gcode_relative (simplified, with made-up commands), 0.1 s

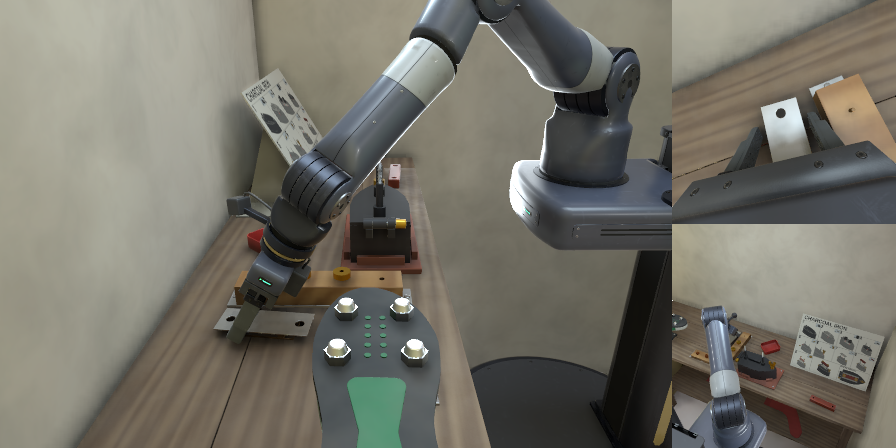R 629 354 20, 50 -5 -87, -10 -100 0, 67. Base. Camera 452 925 412, 7 -91 -40, -100 -7 -4

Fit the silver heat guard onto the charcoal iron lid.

G91 G1 X-0.4 Y-0.3 Z-0.8 A0.0 B0.0 C0.0 S27.2
